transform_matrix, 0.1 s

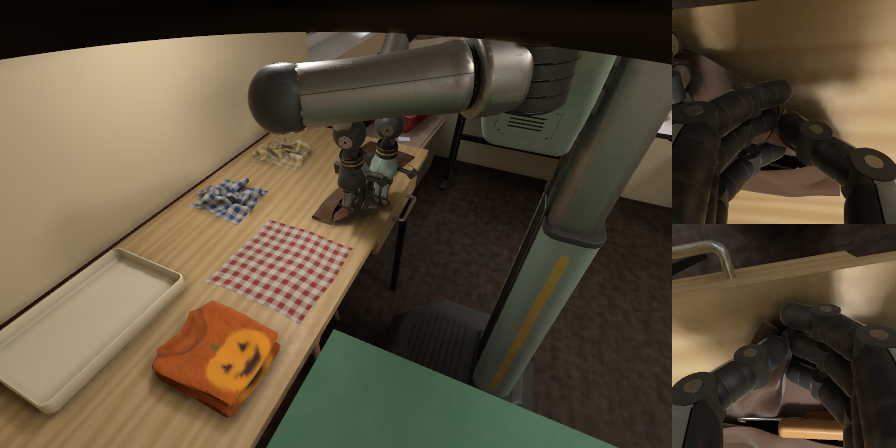R 347 -34 798, 1 -1 -100, 10 100 -1, 0, tips 0 -7 143, 23 7 145, 0 11 146, -23 7 145. L 381 82 836, -5 -18 -98, 18 97 -18, 0, tips 0 5 142, 23 -4 144, 0 -12 147, -23 -5 145. Base. Camera 92 842 1446, 32 -70 -64, -91 -42 1
right matrix: -0.995 0.099 0.009 0.347 0.099 0.995 -0.011 -0.034 -0.010 -0.010 -1.000 0.798; gripper: 0.000; thumb: 0.000 -0.007 0.143; index: 0.023 0.007 0.145; middle: 0.000 0.011 0.146; ring: -0.023 0.007 0.145
left matrix: -0.983 0.175 -0.046 0.381 0.181 0.968 -0.176 0.082 0.013 -0.181 -0.983 0.836; gripper: 0.000; thumb: 0.000 0.005 0.142; index: 0.023 -0.004 0.144; middle: 0.000 -0.012 0.147; ring: -0.023 -0.005 0.145
base: 0.000 0.000 0.000

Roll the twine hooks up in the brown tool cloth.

right matrix: -0.995 0.100 0.009 0.347 0.100 0.995 -0.011 -0.034 -0.010 -0.010 -1.000 0.797; thumb: 0.000 -0.001 0.140; index: 0.023 0.005 0.145; middle: 0.000 0.004 0.144; ring: -0.023 0.005 0.145
left gripper: 0.001; thumb: 0.000 0.002 0.140; index: 0.023 -0.005 0.144; middle: 0.000 -0.004 0.145; ring: -0.023 -0.004 0.144
